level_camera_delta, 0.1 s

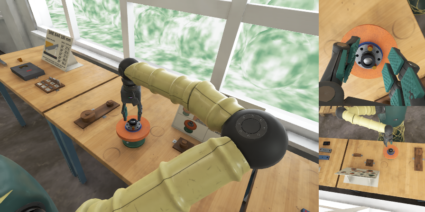R -96 532 609, 0 100 0, -100 0 -5, 50. Base. Camera 760, 3 61 79, 100 -5 0

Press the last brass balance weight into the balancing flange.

done
